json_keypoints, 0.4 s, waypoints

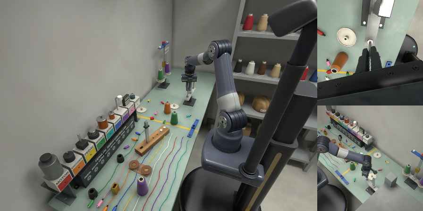R 393 -373 172, 0 0 -100, -91 -42 0, 7. Base. Camera 125 785 830, 34 -75 -57, -92 -40 -2
{"arm": {"points": [392.8, -373.2, 291.7, 405.1, -367.1, 171.7, 380.9, -378.3, 171.7]}, "base": [0.0, 0.0, 0.000]}

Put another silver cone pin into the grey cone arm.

{"arm": {"points": [392.8, -372.5, 285.9, 402.0, -367.8, 165.9, 383.9, -376.2, 165.9]}, "base": [-0.1, -0.7, 0.000]}
